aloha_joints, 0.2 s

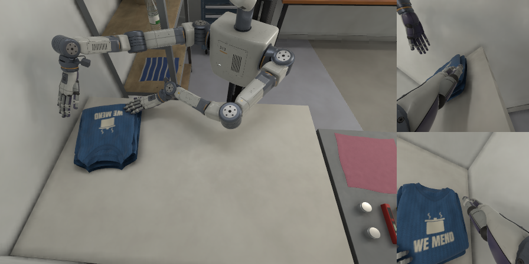R joints 94 37 -56 43 68 -89 -3, 710 -395 1000, -17 4 -98, 98 10 -17, 30, tips 55 104 74, 27 143 97, 4 154 102, -17 145 97, -40 123 85. L joints 74 -8 -92 84 20 -54 68, 516 -288 797, 29 -27 -92, -67 62 -40, 30, tips 55 -104 75, 26 -143 97, 4 -154 102, -17 -145 98, -40 -123 85. Torso joints 544. Base. Camera 891 364 1641, -43 -33 -84, -58 81 -2
[1.286, -0.132, -1.607, 1.463, 0.349, -0.950, 1.192, 0.31, 0.055, -0.104, 0.075, 0.026, -0.143, 0.097, 0.004, -0.154, 0.102, -0.017, -0.145, 0.098, -0.040, -0.123, 0.085, 1.638, 0.640, -0.972, 0.750, 1.193, -1.558, -0.047, 0.31, 0.055, 0.104, 0.074, 0.027, 0.143, 0.097, 0.004, 0.154, 0.102, -0.017, 0.145, 0.097, -0.040, 0.123, 0.085, 0.544, 0.000, 0.000, 0.000]

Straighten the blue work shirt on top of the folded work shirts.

[1.285, -0.125, -1.608, 1.473, 0.354, -0.956, 1.192, 0.30, 0.055, -0.104, 0.075, 0.027, -0.142, 0.099, 0.004, -0.152, 0.104, -0.017, -0.144, 0.098, -0.040, -0.123, 0.085, 1.638, 0.639, -0.973, 0.748, 1.192, -1.558, -0.048, 0.31, 0.055, 0.104, 0.074, 0.027, 0.143, 0.097, 0.004, 0.153, 0.103, -0.017, 0.145, 0.097, -0.040, 0.122, 0.085, 0.543, 0.000, 0.000, 0.000]
